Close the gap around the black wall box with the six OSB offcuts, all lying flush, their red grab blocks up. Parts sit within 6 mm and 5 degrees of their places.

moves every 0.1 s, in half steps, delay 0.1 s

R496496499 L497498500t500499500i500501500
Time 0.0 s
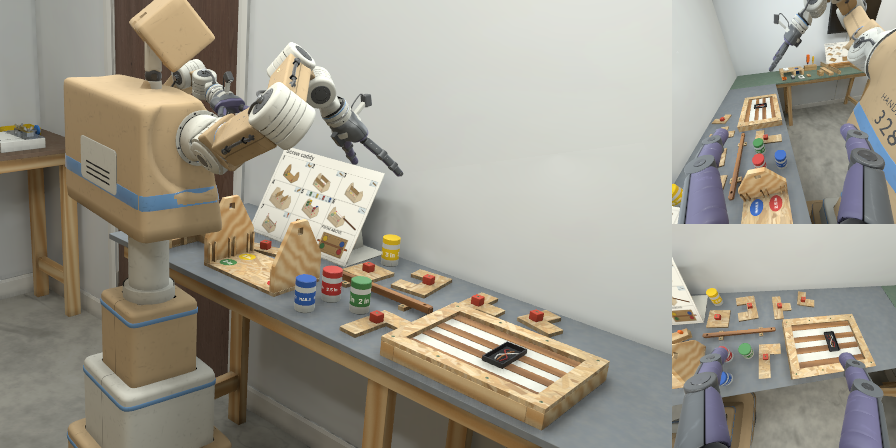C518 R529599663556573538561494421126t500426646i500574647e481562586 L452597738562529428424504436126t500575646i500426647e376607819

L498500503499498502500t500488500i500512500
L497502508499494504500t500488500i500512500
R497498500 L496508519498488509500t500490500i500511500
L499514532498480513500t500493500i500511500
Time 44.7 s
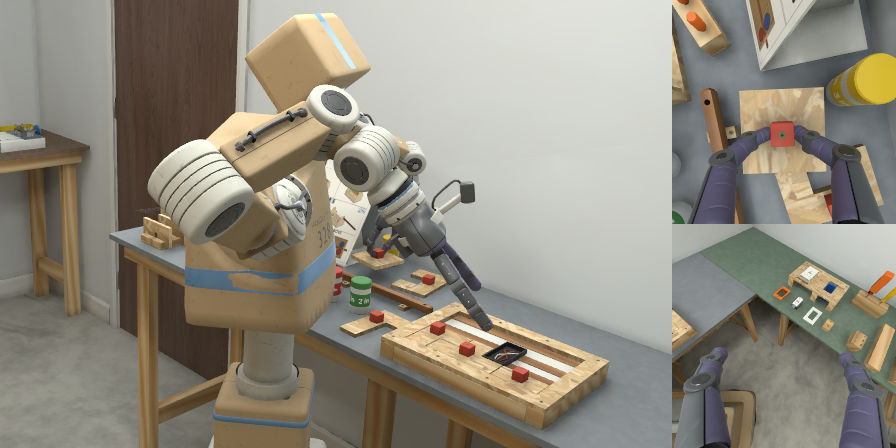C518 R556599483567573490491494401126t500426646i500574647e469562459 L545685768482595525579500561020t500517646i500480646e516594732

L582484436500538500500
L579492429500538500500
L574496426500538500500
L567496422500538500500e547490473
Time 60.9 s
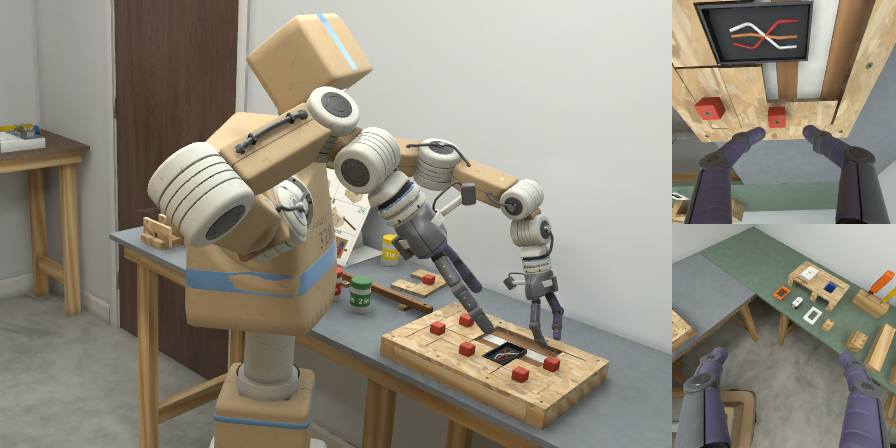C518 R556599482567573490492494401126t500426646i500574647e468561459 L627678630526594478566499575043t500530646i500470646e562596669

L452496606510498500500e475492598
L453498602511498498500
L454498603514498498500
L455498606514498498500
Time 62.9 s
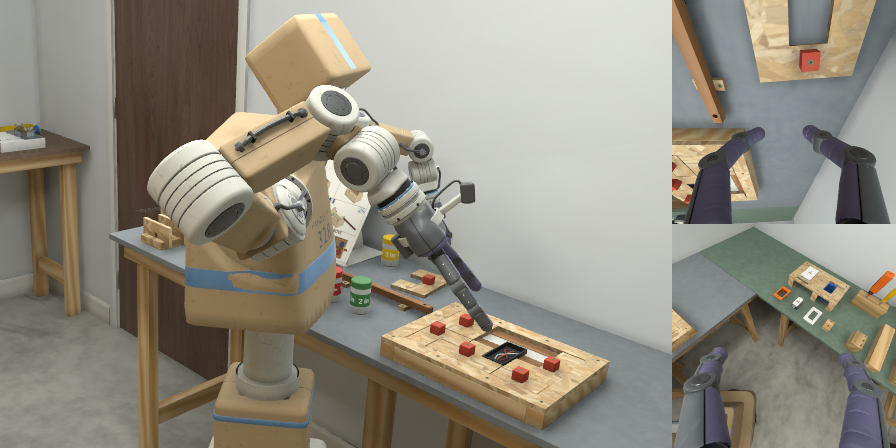C518 R556599483567573490491494401126t500426646i500574647e468562459 L582677742529594481559498581043t500530646i500470646e514593733

L471538573
L481540550
L487538525
L493528510
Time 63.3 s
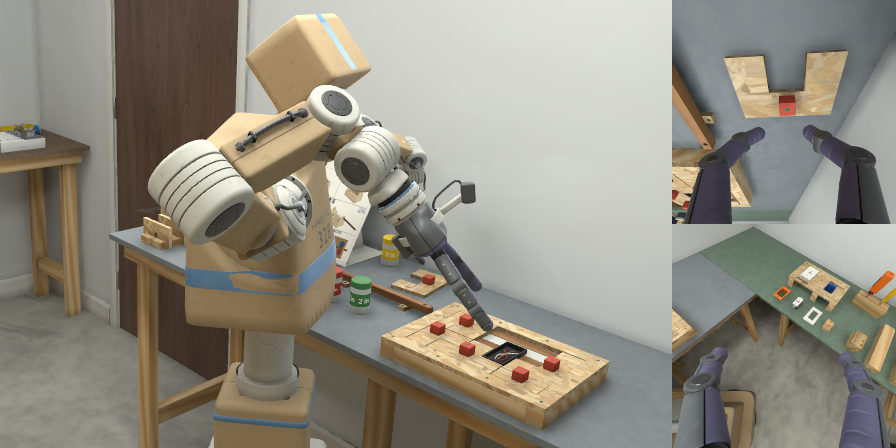C518 R556599483567573490491494401126t500426646i500574647e468562459 L576685757529593479559500581043t500530646i500470646e522598729

L496514502
L498502499500498500500
L498498499
hold
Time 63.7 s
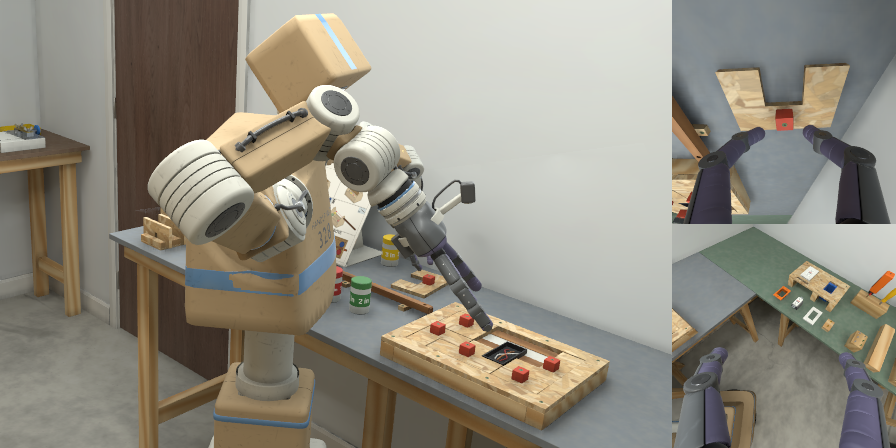C518 R556599483567573490491494401126t500426646i500574647e468562459 L575689759529593479558500581043t500530646i500470646e524602727

hold
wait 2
L500494497
hold
hold
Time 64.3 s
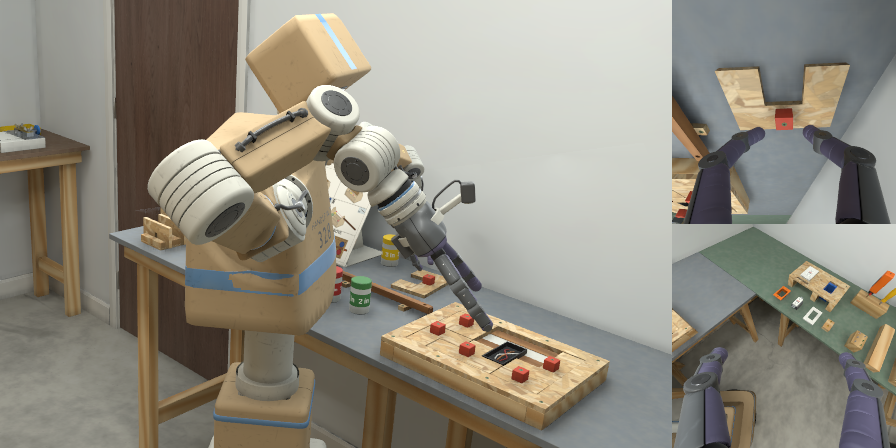C518 R556599483567573490491494401126t500426646i500574647e468562459 L575689759529593479558500582043t500530646i500470646e524602727

hold
L501504496
L502512494
L506524492
L509532492
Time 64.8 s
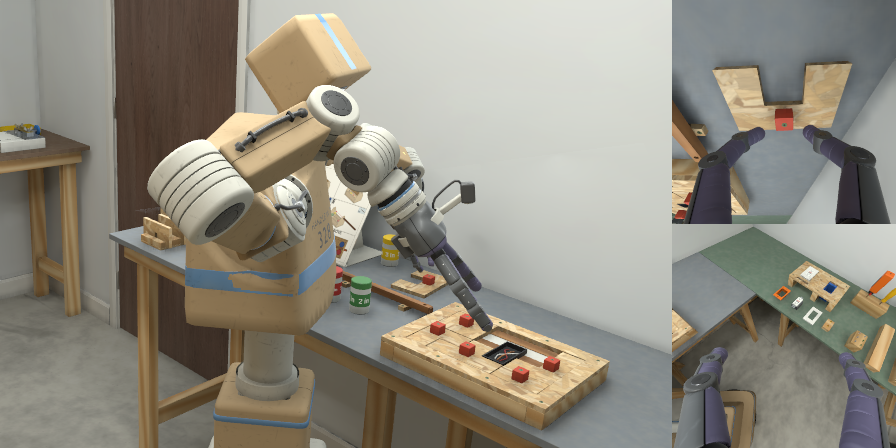C518 R556599483567573490491494401126t500426646i500574647e468562459 L576691758529593479558500582043t500530646i500470646e525603727

L509530492
L506524492t500495500i500506500
L504516495t500489500i500512500
L501508496t500489500i500512500
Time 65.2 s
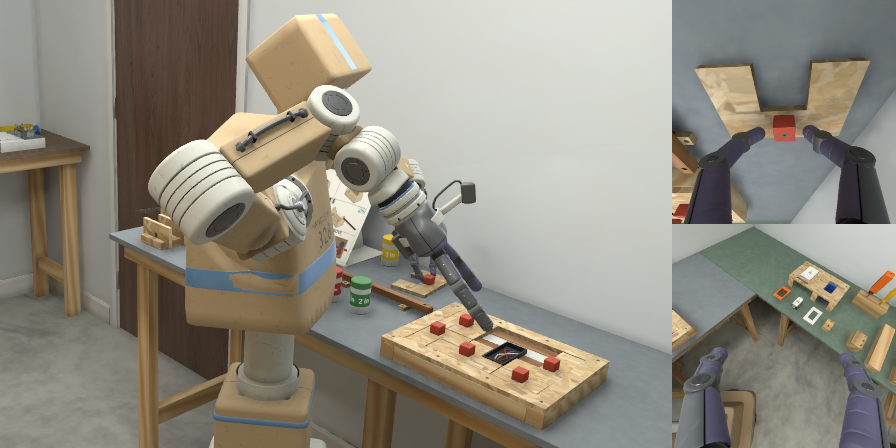C518 R556599483567573490491494401126t500426646i500574647e468562459 L578698757529593479558501582041t500529646i500471646e528609723

Lt500498500i500502500
Lt500495498i500509497
L498496499t500486494i500522490
Lt500476490i500534483
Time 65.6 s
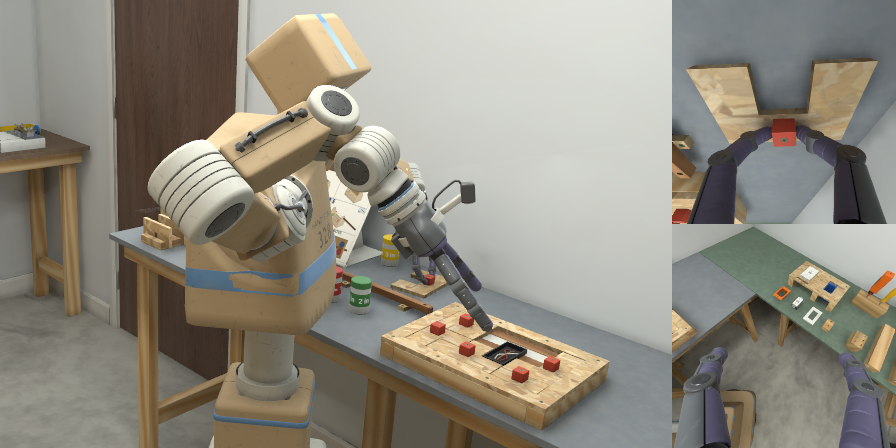C518 R556599483567573490491494401126t500426646i500574647e468562459 L578699756529593479558500582024t500521645i500480646e528611723

Lt500476489
Lt500477490
hold
L498484499
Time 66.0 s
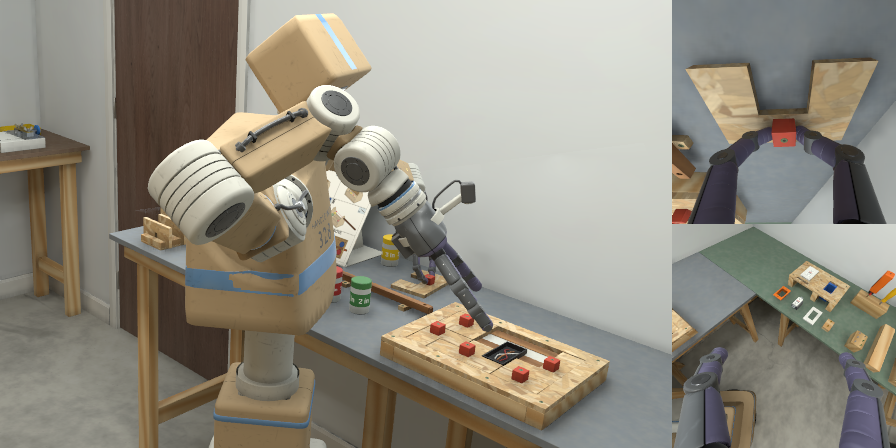C518 R556599483567573490491494401126t500426646i500574647e468562459 L579699756529593479558500582019t500518645i500482645e528611723

L500470497501498498500
L500448490501496498500
L503428480500494500500
L507418463499486502500
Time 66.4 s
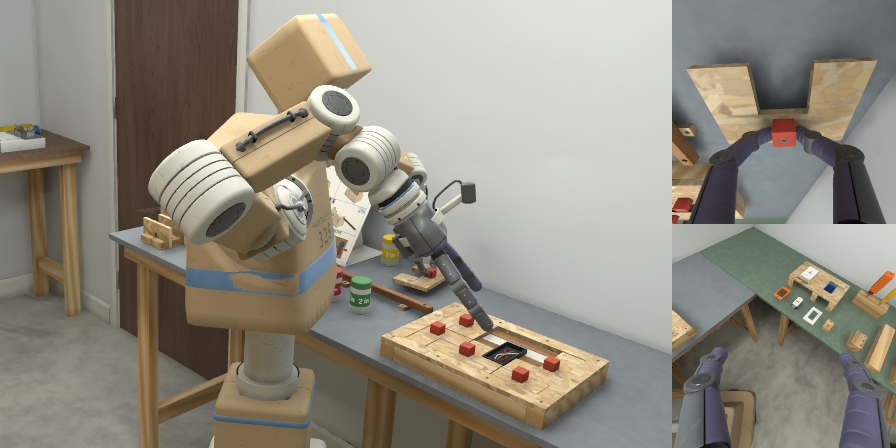C518 R556599483567573490491494401126t500426646i500574647e468562459 L579692755530593480556499583019t500518645i500482645e525605726

L516420445499480502500
L526434425499474502500
L532452409500468500500
L534474403500464500500
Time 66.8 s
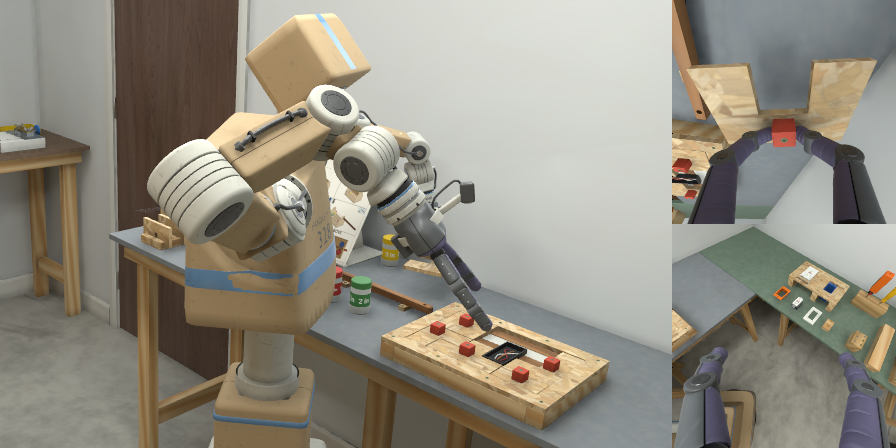C518 R556599483567573490491494401126t500426646i500574647e468561459 L584677743532594486541500591019t500518645i500482645e514594733

L536488400498462499500
L538496397498460499500
L537498398497462500500
L537498398497462500500e559500474
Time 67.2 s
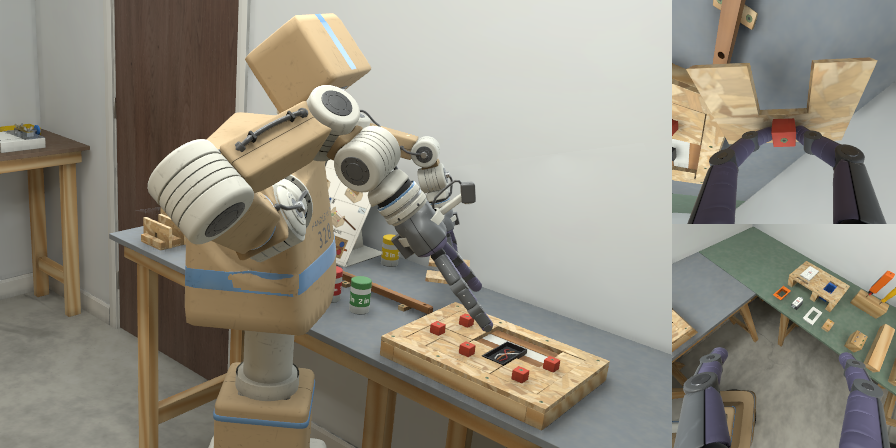C518 R556599483567573490491494401126t500426646i500574647e468561459 L592676723535593496514499599019t500518645i500482645e515594733

L536496400498462499500e572500463
L537494398498460499500e579504454
L533498400499460502500e587506439
L536498397500460500500e593504424
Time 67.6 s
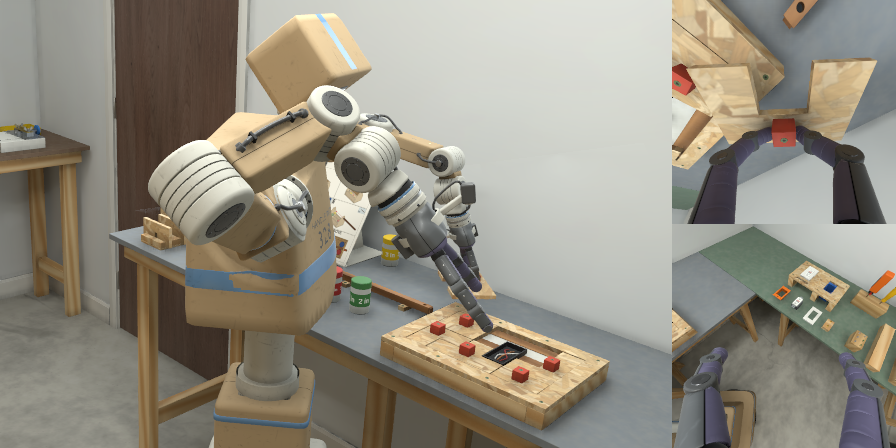C518 R556599483567573490491494401126t500426646i500574647e468562459 L600676702535593505486500599019t500518645i500482645e529595725

L537496398500460500500
L536496400500460500500e587500398
L536496400500462500500e581480386
L536498400500462500500e572472374
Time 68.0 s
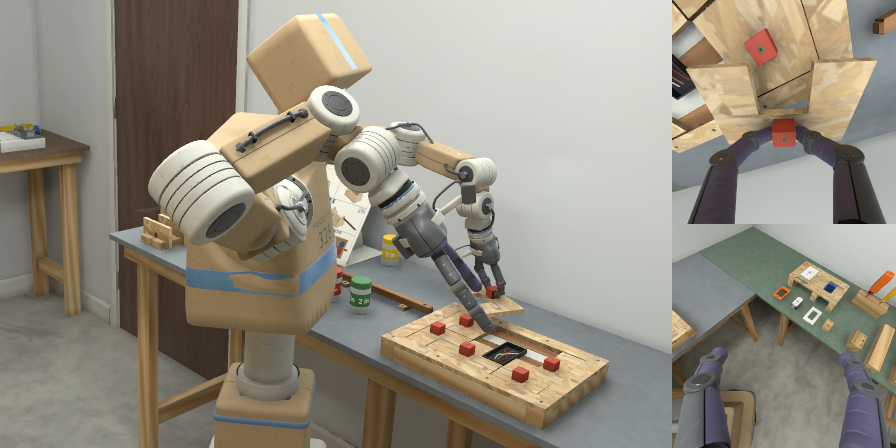C518 R556599483567573490491494401126t500426646i500574647e468561459 L609676681532594515458500591019t500518645i500482645e547595708

L538498401498460499500e562474357
L536508407498462499500e548494354
L535516412500464497500
L524528431500472500500
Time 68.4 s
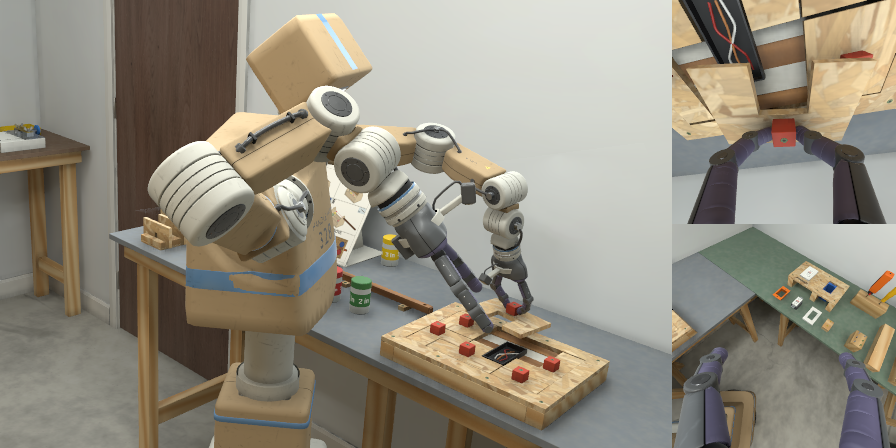C518 R556599482567573490491494401126t500426646i500574647e468562459 L617678660527594523435500576019t500518645i500482645e560591679

L517530450500482500500
L508526476500490497500
L502518491500496497500
L499508502
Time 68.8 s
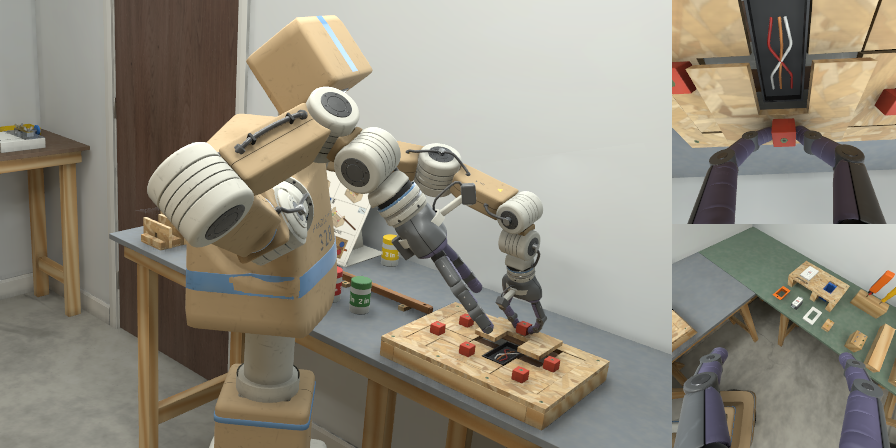C518 R556599482567573490491494401126t500426646i500574647e468562459 L620684651524593527426500567019t500518645i500482645e561598658

hold
hold
hold
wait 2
L495498506
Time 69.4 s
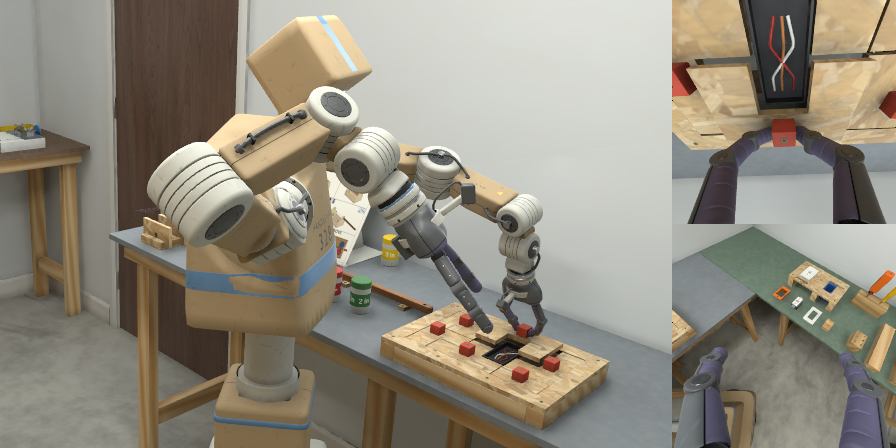C518 R556599482567573490491494401126t500426646i500574647e468562459 L621685651524593527426500567019t500518645i500482645e561599657

L494498508
hold
hold
L496500502499498502500
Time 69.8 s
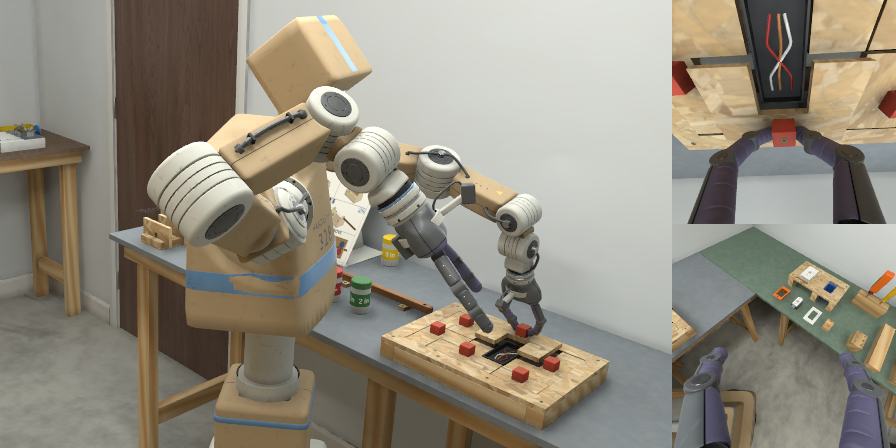C518 R556599482567573490491494401126t500426646i500574647e468562459 L620685651524593526426500567019t500518645i500482645e561599658

L496506502
L496510502
L498508503
L498508503
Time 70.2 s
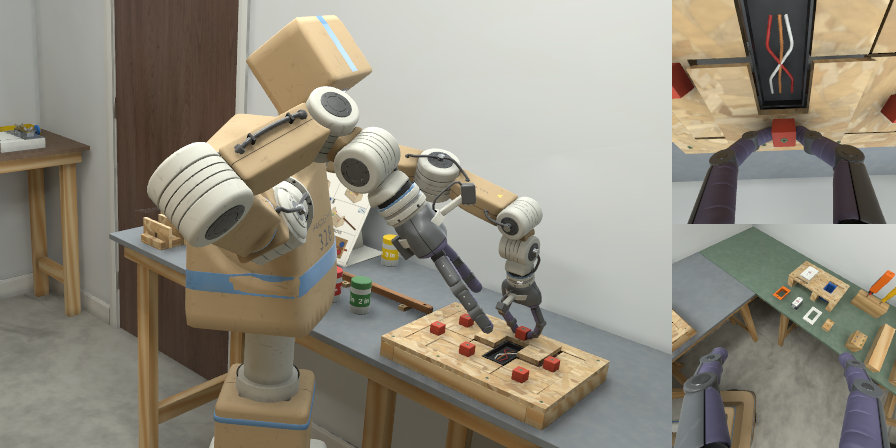C518 R556599482567573490491494401126t500426646i500574647e468562459 L620687651523594526425500566019t500518645i500482645e561600656

L496510502t500479491i500530486
L494510501t500482493i500526489
L496506502t500485494i500523491
L496502502t500487495i500521492
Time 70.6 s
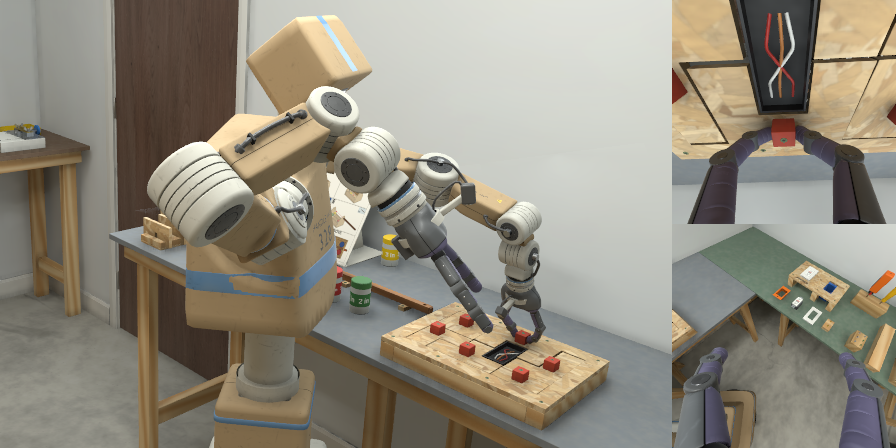C518 R556599482567573490491494401126t500426646i500574647e468562459 L620689651523594526425500566020t500518645i500482646e560602655

Lt500488495i500518493
Lt500489496i500517494
Lt500490496i500515494
Lt500492497i500511496
Lt500497499i500504499
L495494504t500501500i500499500
L495486504t500503500i500497500
L496474502t500505500i500496500
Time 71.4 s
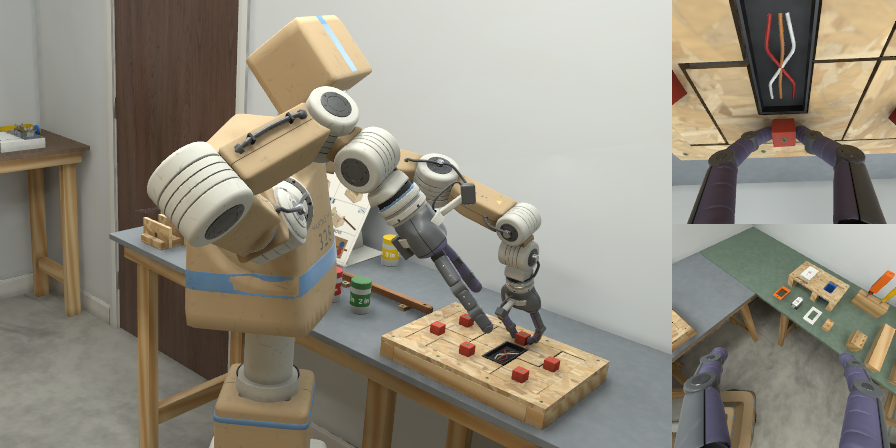C518 R556599482567573490491494401126t500426646i500574647e468562459 L620690651523594526425500566023t500520645i500480646e560603655

L496450502t500510500i500490500
L492428504497500500500t500507500i500493500
L489412505496500499500t500515500i500484500
Re503496500 L484406505494502498500t500519500i500479500e502426544
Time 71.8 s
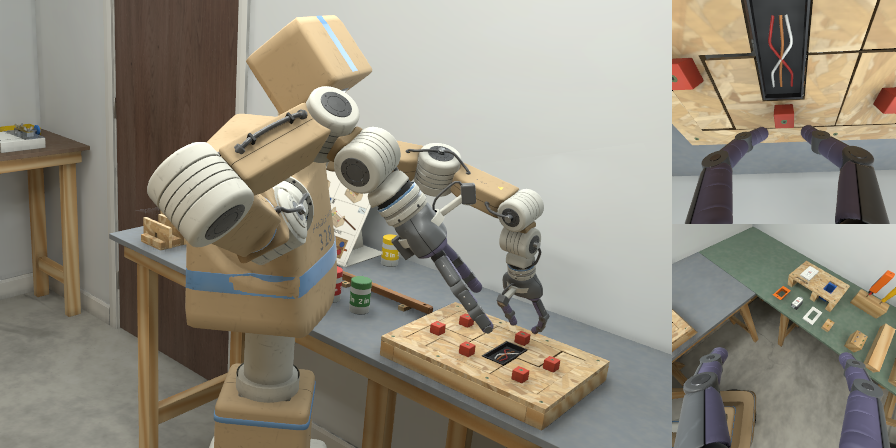C518 R556599482567573490491494401126t500426646i500574647e468562459 L620680651523594526425500566040t500529645i500473646e562596659

L475408507490502497500e495412558
L464420508485502497500t500509500i500490500e486416569
L451456509485502497500e481442573
L444490509487502498500e482472569
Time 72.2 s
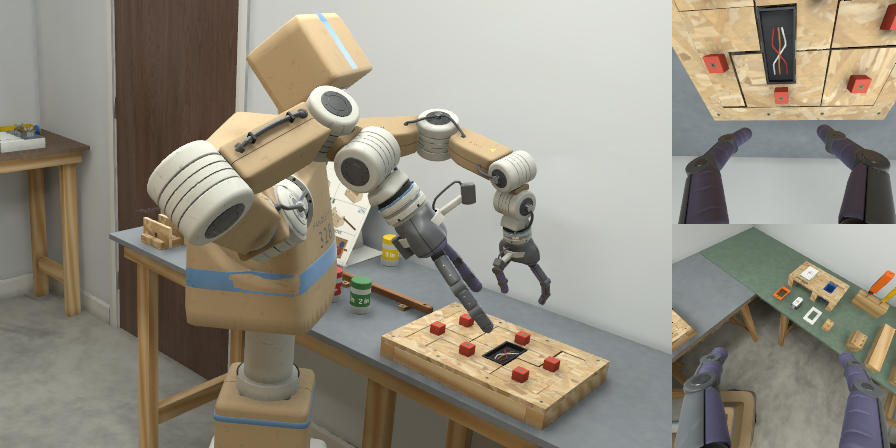C518 R556599482567573490491494401126t500426646i500574647e468561459 L616662652526595519426507567077t500547646i500453646e561579673

L460510508491500498500e489496546
L478512503493500500500e495504524
L490508503
hold
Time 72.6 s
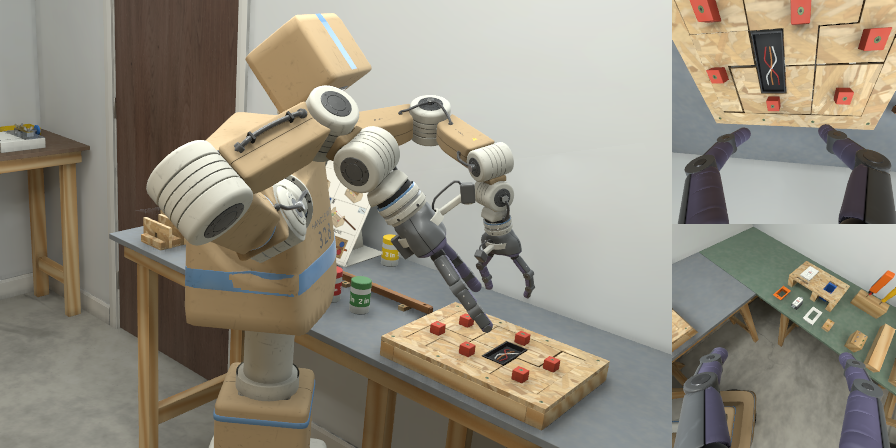C518 R556599482567573490491494401126t500426646i500574647e468561459 L608662653529595512427514567079t500549646i500453647e558576683

hold
hold
hold
hold
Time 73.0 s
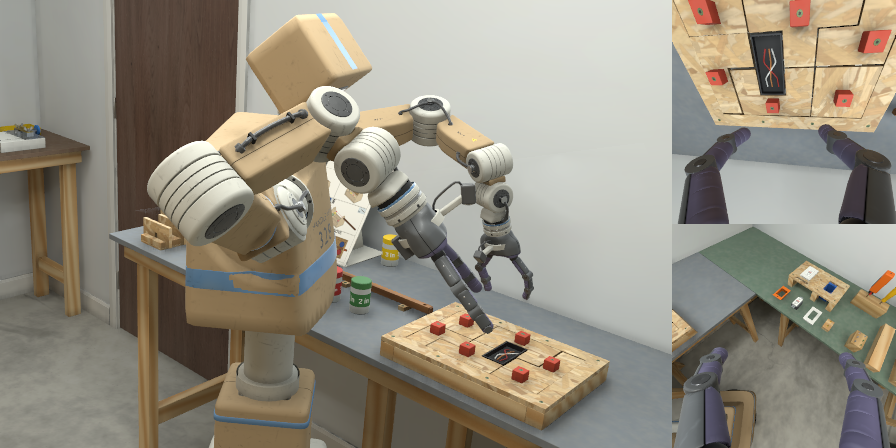C518 R556599482567573490491494401126t500426646i500574647e468561459 L608662653528595511427514567079t500549646i500453647e558576684

hold
hold
hold
hold
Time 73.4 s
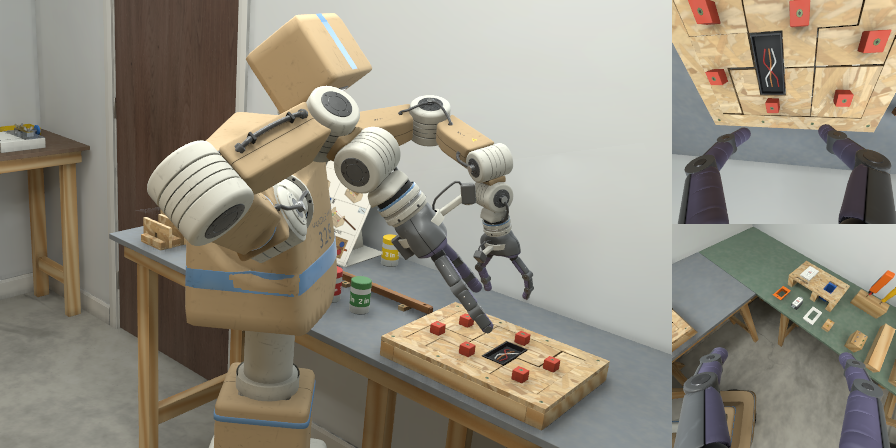C518 R556599482567573490491494401126t500426646i500574647e468561459 L608662653528595511427514567079t500549646i500453647e558576684

done
